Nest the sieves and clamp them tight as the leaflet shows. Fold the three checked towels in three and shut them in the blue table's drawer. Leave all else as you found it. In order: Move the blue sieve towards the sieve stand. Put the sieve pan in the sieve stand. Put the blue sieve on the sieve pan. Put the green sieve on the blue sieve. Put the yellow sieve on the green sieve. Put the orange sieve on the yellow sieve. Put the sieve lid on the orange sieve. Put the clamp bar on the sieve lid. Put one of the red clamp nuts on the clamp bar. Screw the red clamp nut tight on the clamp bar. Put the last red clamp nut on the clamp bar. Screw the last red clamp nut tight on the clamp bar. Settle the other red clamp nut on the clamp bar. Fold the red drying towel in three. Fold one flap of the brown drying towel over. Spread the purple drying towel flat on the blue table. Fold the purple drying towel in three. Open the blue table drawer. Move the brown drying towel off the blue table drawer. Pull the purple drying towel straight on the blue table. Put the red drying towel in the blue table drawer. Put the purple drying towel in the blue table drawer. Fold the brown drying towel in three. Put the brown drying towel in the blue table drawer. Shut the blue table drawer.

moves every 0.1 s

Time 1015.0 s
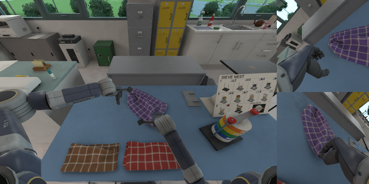C544 R527651331500600500509500600000t514545621i516559625m505559625r487552622l472554609e563637248 L469628365500600500500500400049t514485624i521421625m504421626r488420622l473418609e400565300 E500544

R492505487500512500500
R493506487500511500500
R493506487500511500500
R493505487500511500500
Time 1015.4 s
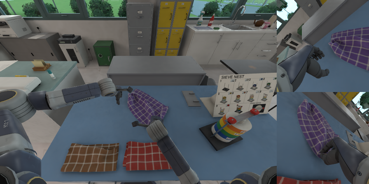C544 R523653326500600500526500597000t514545621i516559625m505559625r487552622l472554609e561637245 L469628365500600500500500400049t514485624i521421625m504421626r488420622l473418609e400565300 E500544

R493504488500510500500
R494504490500508500500
R496503493500506500500i503477491
R498502495500504500500
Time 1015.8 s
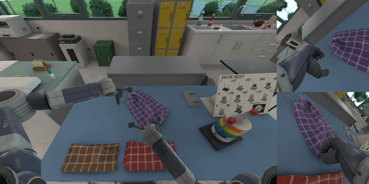C544 R521655322500600500536500593000t517545621i523559626m505559625r487552622l472554609e561637246 L469628365500600500500500400049t514485624i521421625m504421626r488420622l473418609e401565300 E500544

Ri500477490m500488495
Rt502529484r500499500l500499500
hold
Rm500488494
Rt503530483
Rm501487494r500499500l500499500 L501500501
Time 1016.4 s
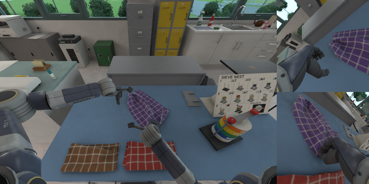C544 R520655322500600500537500593000t517545622i525558626m503559626r487551622l472553609e561637246 L469628365500600500500500400049t514485624i521421625m504421626r488420622l473418609e400565300 E500544

Ri495477490 L502501504t501501500i500499500m500499499r500499500
L505503509
Rt503530483 L507505514501500500500t500501500m500499500l500499500
Ri498476489 L507507518t500501500
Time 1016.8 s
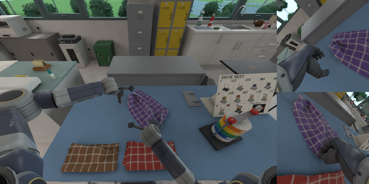C544 R521655322500600500537500593000t516545622i521559626m504558626r487551622l472552609e561637246 L471630370500600500500500400051t515486624i521420625m504420625r488420622l473417609e403567302 E500544

L508507520501500500500t500501500i500499500m500499500r500499500
Ri499475489 L508507521
L509508521502500500500t500501500i500499500m500499500r500499500l500499500e516504510
L508508521
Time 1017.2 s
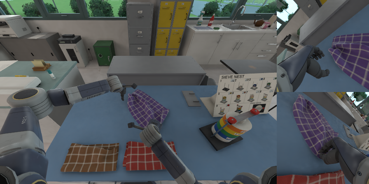C544 R521655322500600500537500593000t516545622i521559626m504559626r487551622l472552609e561637246 L474634378500600501500501400053t515487624i521419625m504419625r487419622l473417609e410569306 E500544

L508507522t500501500i500499500m500499500r500499500l500499500
L508507521t500501500
L508507520501500500500t500501500i500499500m500499500r500499500
L508507519502499500500t500501500
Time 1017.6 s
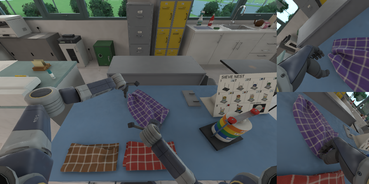C544 R520655322500600500537500593000t516545622i522559626m504558626r487551622l472552609e561637246 L478637389500600502500502400055t515488624i521418625m504418625r487418622l473416609e418572310 E500544

L507505516
L505503511501500500500e512502504
L503502506e508499503
hold
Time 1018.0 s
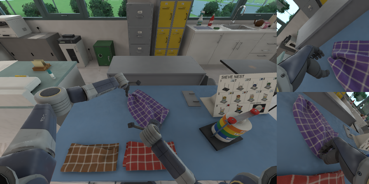C544 R520655322500600500537500593000t516545622i522559626m504558626r487551622l472552609e560637246 L480639394500600503500503400055t515488624i521418625m504418625r487418622l473416609e423573312 E500544

hold
L500499499
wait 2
L501499499500502500500
L501500499500504500500t500501500i500499500r500499500l500499500
